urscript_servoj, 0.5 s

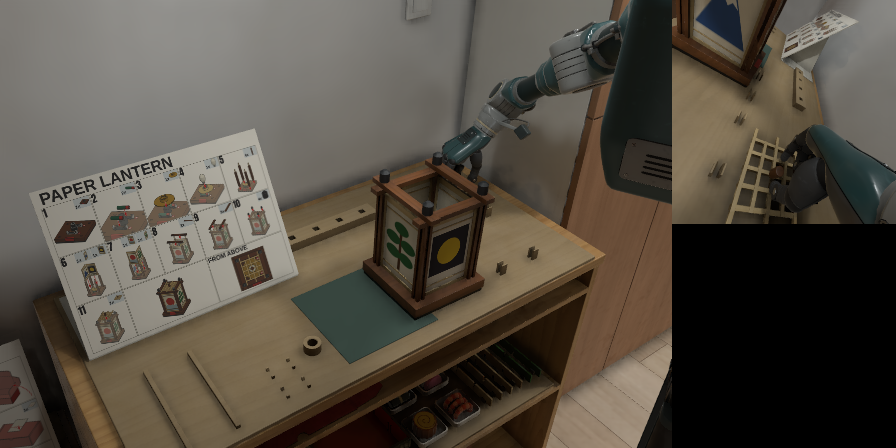R joints 36 46 -60 12 139 -63 -116, 439 -517 48, 0 0 -100, 68 73 0, 19, tips 15 24 124, 16 71 125, 6 44 74, -10 40 66, -22 39 59. Torso joints 889. Base. Camera 50 780 881, 39 -71 -58, -88 -48 0
servoj([0.6225, 0.8083, -1.0478, 0.2137, 2.4248, -1.1023, -2.0315])
rq_move(206)
set_thumb([0.015, 0.024, 0.124])
set_index([0.016, 0.071, 0.125])
set_middle([0.006, 0.044, 0.074])
set_ring([-0.010, 0.040, 0.066])
set_little([-0.022, 0.039, 0.059])
set_torso([0.889])
set_base([0.000, 0.000, 0.0000])

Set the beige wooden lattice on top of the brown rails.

servoj([0.6436, 0.7745, -1.0474, 0.1389, 2.4216, -1.1299, -2.0604])
rq_move(207)
set_index([0.015, 0.071, 0.125])
set_middle([0.006, 0.043, 0.074])
set_little([-0.021, 0.039, 0.059])
